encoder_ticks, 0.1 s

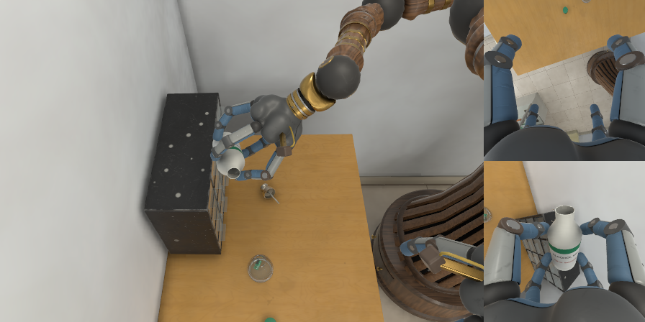R joints -2 79 -69 74 30 -76 121, 914 231 435, 77 19 -61, 47 -81 34, 82, tips 0 -51 178, 51 2 178, 1 50 179, -51 -1 178. L joints -12 113 78 97 -107 -101 28, 572 595 552, 13 -5 -99, 44 -89 10, 195, tips 0 110 179, 110 0 179, 0 -110 179, -110 0 179. Torso joints 500. Camera 828 716 1114, 7 -57 -82, -100 -3 -7
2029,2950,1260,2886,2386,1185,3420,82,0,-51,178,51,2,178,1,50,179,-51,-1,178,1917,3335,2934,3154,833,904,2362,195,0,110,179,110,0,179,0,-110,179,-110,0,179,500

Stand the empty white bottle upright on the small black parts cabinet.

2054,2962,1313,2894,2425,1205,3427,67,0,-43,176,41,-1,176,0,40,175,-41,0,175,1916,3335,2934,3155,833,904,2362,195,0,110,179,110,0,179,0,-110,179,-110,0,179,500
